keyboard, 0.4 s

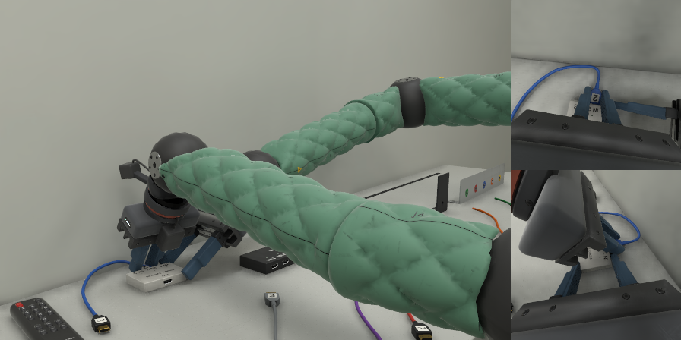R -122 305 854, -59 60 -54, -67 1 74, 54. L -179 305 858, -35 85 39, 74 1 67, 19. Camera 323, 0 17 98, 100 0 0

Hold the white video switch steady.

R> d4 s4 q1 x14 L> a5 w6 x19
